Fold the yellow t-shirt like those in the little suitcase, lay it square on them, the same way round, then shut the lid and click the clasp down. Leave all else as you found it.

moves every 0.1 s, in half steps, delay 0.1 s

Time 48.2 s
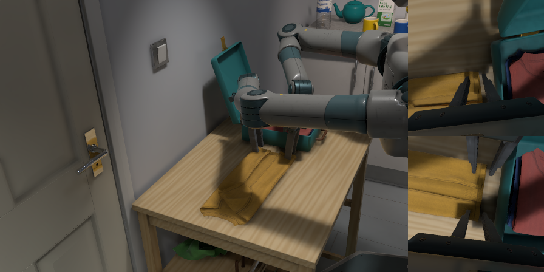C528 R566715594489599506550500587036e581624671 L538715610511599494550500587037e532635530

R500514498 L502512498
L502508498
hold
hold
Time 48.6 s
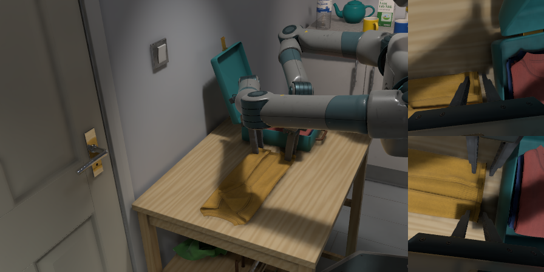C528 R566717594489599505550501587036e582626671 L538716610510599494550500587037e532636531

R502506500496500501500e510502510 L502506498495500503500
R502506498493500504500e519502518 L502506498491500504500
R502506498491500506500 L501506496491500504500
R499506496491500504496 L499506494493500504496
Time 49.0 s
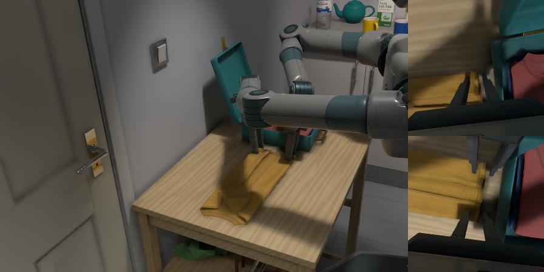C528 R566717594487599503550504587036e583626672 L538717610508599490550504587037e533636533

R499506494 L498504492495500503500
R498506492498500500495 L498504490496500501496
R498504492 L498504490498500500500
R498504492500500500496 L498504490
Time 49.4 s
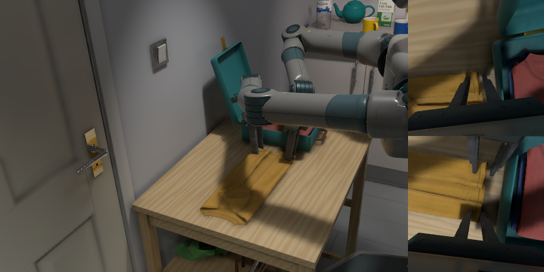C528 R566717594486599499550508586027e586627674 L538717610507599487550508586035e534635535

R498504492 L498504490500500500496
R499504494500500500496 L498504490
R498504492 L498504490498500500496
R498504492500500502496 L496504491
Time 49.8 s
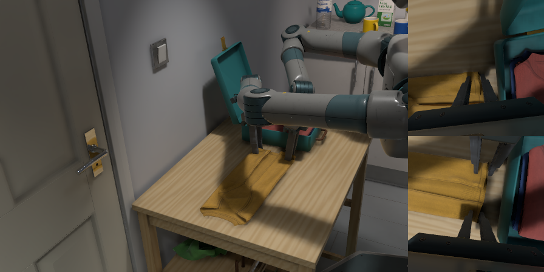C528 R565717593485599498550509586019e585627674 L537717609506599487550508586025e534635534

R498504492 L498504490498500500496
R498504492500500500496 L498504490
L498504490500500500496
R499504494500500500497
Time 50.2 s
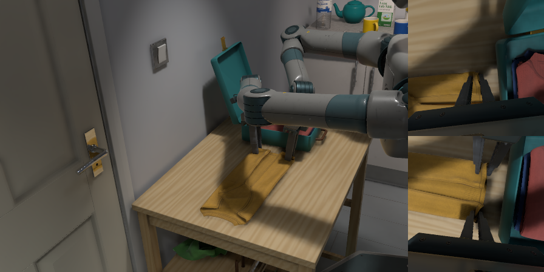C528 R565717592485599498550509586012e585627674 L537717608506599486550510586017e534635534

R499504494 L498504492500500500496
R499506496498500500497 L499504494498500500500
L499504496498500500496
R502506500
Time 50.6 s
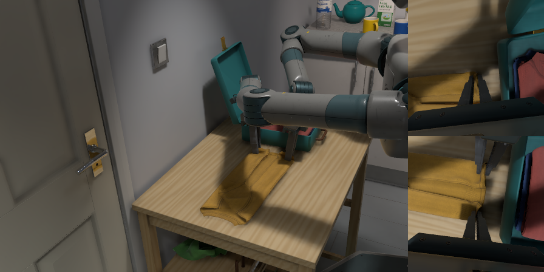C528 R564717591484599497550510586005e584627673 L536717607505599485550510586010e533635533

L502504498500500500497
R502506500500500502497 L502504498500500500500
hold
hold
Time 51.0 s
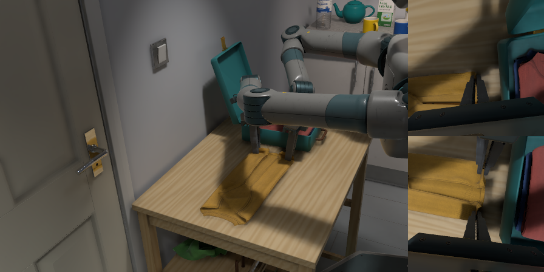C528 R564717591484599497550511586004e585628674 L536717607505599485550511586007e533635534

L502504498500500500497
hold
R502506498500500498505
hold
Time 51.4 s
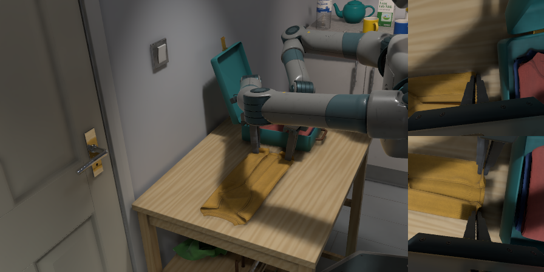C528 R564717591483599496550511586004e585628674 L536717607505599485550511586005e534635534

R502506498500500500505
L502504498500500498505
hold
hold
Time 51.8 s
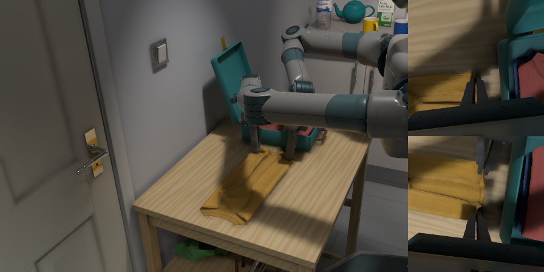C528 R564717591483599496550512586004e586628674 L536717607505599484550511586006e534635534

hold
R502504498 L502502498
R500500498 L501500496
R499496496502500498500 L501496494e498490500
R498492492 L498492492e496490493
R498484490 L498484490502500500500
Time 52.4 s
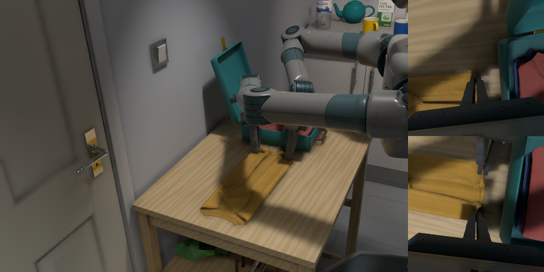C528 R564716591484599496550511586004e585628674 L536716607505599484550511586006e534634534

R497478488502500500500 L495478489
R494472485 L494472485
R492470481502500500500 L494468481502500500500
R491466477e477470481 L491464477
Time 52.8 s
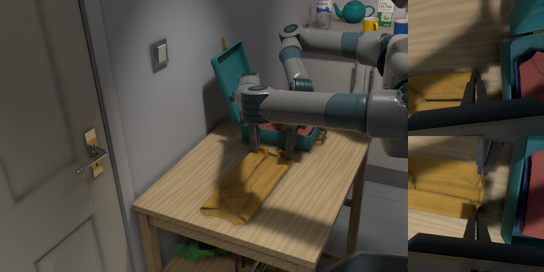C528 R563713589484599497550510586004e583626672 L535713605506599485550510586006e532632532

R488462474502500500500 L488462474
R485458469 L485458469502498498500
R484456465503500497500 L483456463503500497500
R480454459 L480454459
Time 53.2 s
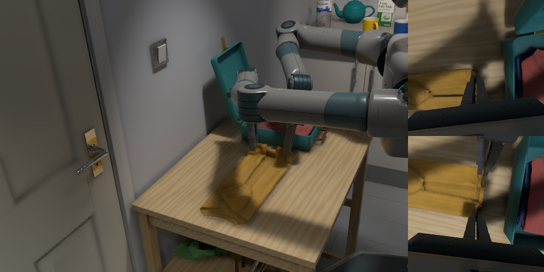C528 R561707585485599498550509586004e579621669 L533707601506599486550509586006e529628527

R480454457503500497500 L478454456503500497500
R477452454 L478452456
R477452454504500499500e463460453 L478450456
R478452456e467458452 L478450456504500499500
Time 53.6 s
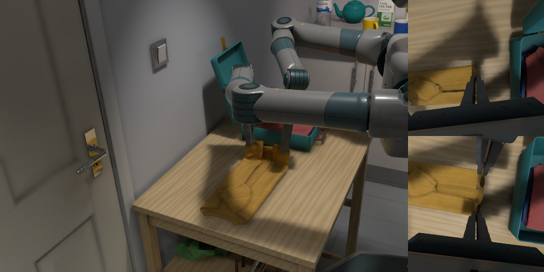C528 R557700579486599500550507586004e573615662 L529700595508599488550507587006e525625519

R478452456504500499500 L477452454
R477452454 L477452454503500497500
R477452454503500497500 L477452454e485470454
R477452454 L477452452502500498500
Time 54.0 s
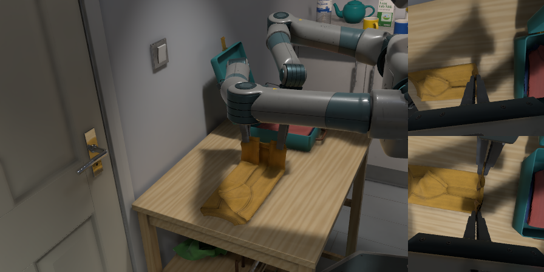C528 R553692572487599502550505586004e567608654 L525692588508599490550505587005e521621511

R476452450 L477452452504500499500
R476454448504500499500 L474454450
R474456449 L474456449503500497500
R473458447504500499500 L473458447
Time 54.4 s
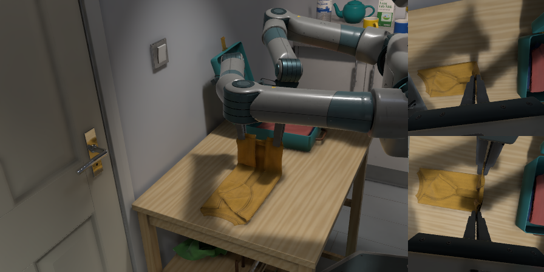C528 R549685564488599503550503586004e562603646 L521685581509599491550503587005e519616502

R471464447 L473462445502500498500
R471468445502500500500 L471468445502500498500
R471474445502500500500 L471474445503500497500e493488442
R471484443e478490441 L471482443
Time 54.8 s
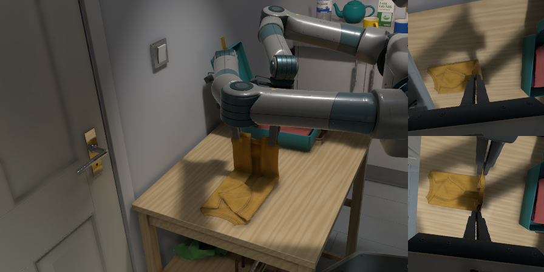C528 R544679556489599505550502587004e558599637 L516679572510599493550501587005e517613493

R470492441 L470492441
R470500441 L470500441
R470510441 L471510443
R471518443500500500500 L471518443
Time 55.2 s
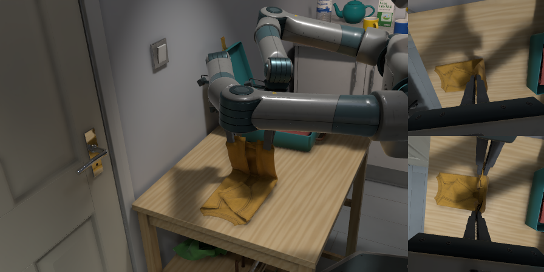C528 R539678547489599506550501587004e555597627 L511678563511599494550500587005e516612484

R471526443 L471524443
R471530445 L471530445
R471536447 L471536447
R474538450 L474540450
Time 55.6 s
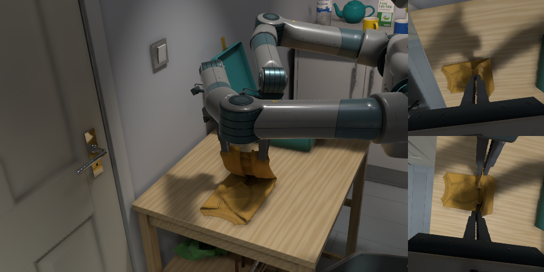C528 R533682538489599506550500587004e551600618 L506683554511599494550500587005e515615476

R477542452 L475542452
R477542454 L477544454e502522463
R478544456 L478544456
R478546458 L478544458498500502500
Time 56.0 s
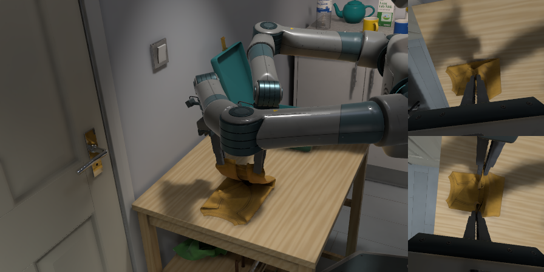C528 R529689530490599506550500587004e548606609 L501690546511599494550500587005e515619469

R479546460 L479546460
R479548460 L479546460
R481546461 L479546460
R481546461 L481546461
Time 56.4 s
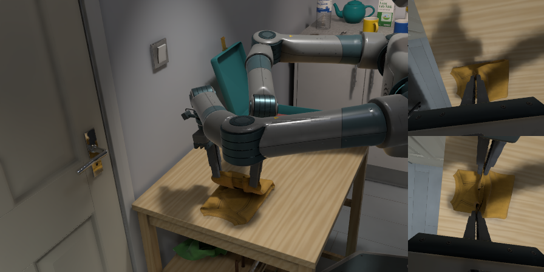C528 R525697523490599506550500587004e547611602 L497697539511599493550501587005e516622464

R481542461 L481544461
R482538465 L481538463
R484534467 L482534467
R485530471 L485530471
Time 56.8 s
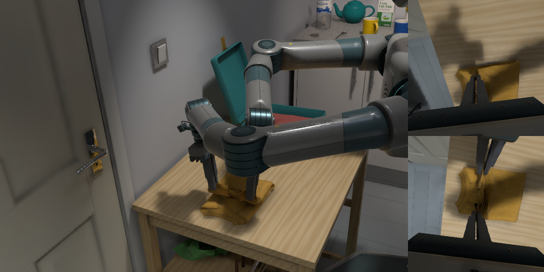C528 R522705517490599506550500587004e546617594 L494705533511599493550501587005e517626459

R486526473 L486526474
R488522476 L488522476
R491518479 L491518479
R492514483 L492514483
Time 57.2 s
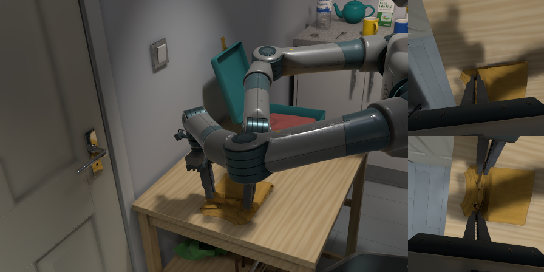C528 R519709512489599506550500587004e546621589 L491709528511599493550501587005e517629456

R493510487 L495510487
R496508491 L496506491
L499504494
hold
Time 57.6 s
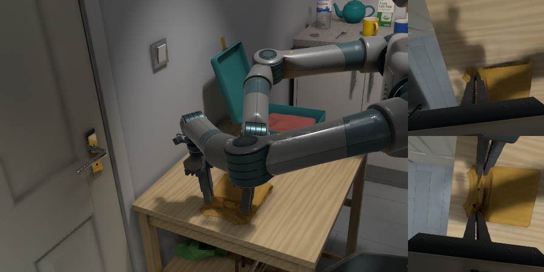C528 R518711510489599506550501587004e546623586 L490711526511599493550501587006e518630454

hold
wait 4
L501498504
hold
hold
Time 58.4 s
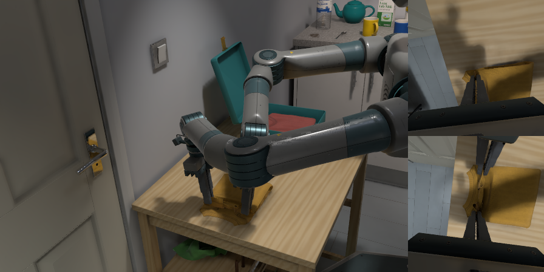C528 R517711510489599506550501587004e546623586 L490711526511599493550501587006e518631454

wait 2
R502500502 L502500500
R502502500500500500510 L502502498500500500510
R500504498500500500507 L499504496500500500506
R499504494500500500503 L499504494500500500503
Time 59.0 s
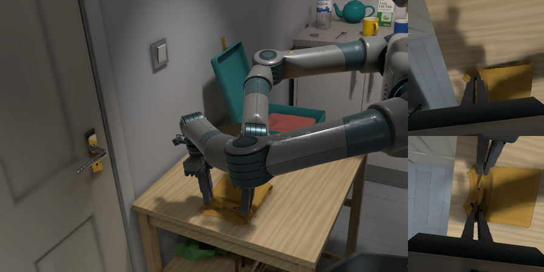C528 R517712510489599506550501587014e546623586 L490712526511599493550501587014e518631454

R496504493 L496502493e501500496
R495502489500500500509 L495502489500500500506e500498498
R495502487 L495500487
R494500485 L495500487
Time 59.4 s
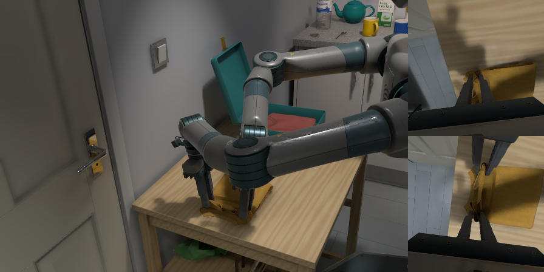C528 R517713509489599506550500587020e546624584 L489713525511599493550501587020e518631454

R494500485 L493500485
R492500483 L492500483
R492500483 L492500481
R492500481 L491500479
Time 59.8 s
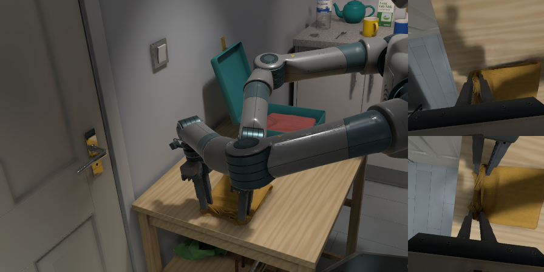C528 R515713506489599506550500587020e546625581 L488713523511599493550500587020e518631452

R491500479 L491498479
R491500479 L489498480
R490498482 L492496481
R492494483500500500508 L492494483500500500508
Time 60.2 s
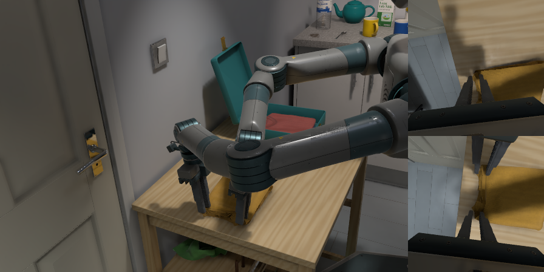C528 R513713503490599506550500587020e547626577 L486713519511599493550500587020e519631450

R495488487 L495488489
R496482493500500502516 L496482493500500502510
R500476500 L502476500
R506474507498500502508 L505474505500500500508
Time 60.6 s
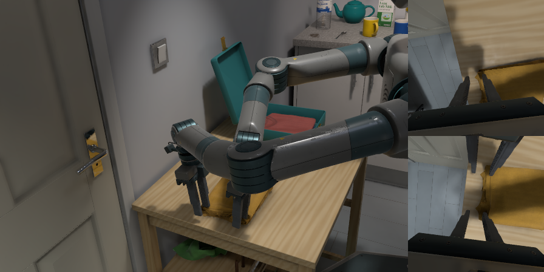C528 R512712500490599506550500587038e547625574 L484712516511599494550500587038e519630448

R509474512 L509476512
R510478516500500500506 L510480516500500500506
R510484518 L512484518
R510490516 L509490514
